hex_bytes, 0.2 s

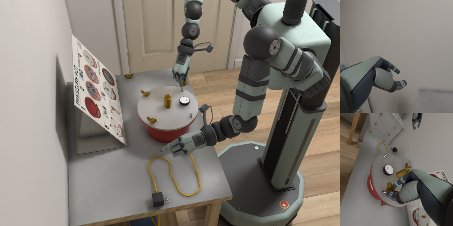R 48 939 1057, 0 100 -1, -42 -1 -91, 6, tips 14 25 104, 13 49 106, 6 38 54, -9 36 48. L -11 841 653, -82 57 3, 43 58 69, 13, tips 13 -21 104, 13 -58 105, 6 -37 62, -8 -34 55. Base. Camera 1101, 0 73 69, 100 0 0

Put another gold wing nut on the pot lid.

7EB80B84878183D7FFFFF8008008008008008008008008008008008007FA7FE7FE800800800D41800800800800800800800800800800800800800800800
